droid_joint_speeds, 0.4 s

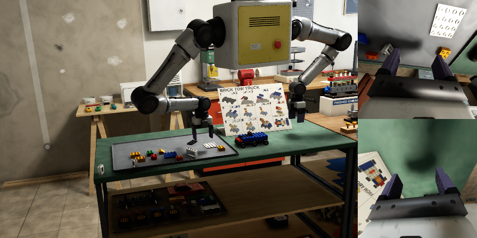R joints 18 82 -91 125 24 -46 -6, 140 -400 922, 0 0 -100, -98 19 0, 77. L joints 15 46 -80 126 22 -83 69, 186 169 909, 0 -1 -100, -19 -98 1, 75. Torso joints 564. Camera -1247 892 1436, 89 -37 -26, -40 -92 -6

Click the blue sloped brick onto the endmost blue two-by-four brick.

[0.00, 0.00, 0.00, -0.01, 0.00, 0.00, 0.00, 0.18, 0.03, 0.55, 0.01, -0.10, 0.17, 0.59, -0.24, 0.20, 0.002]
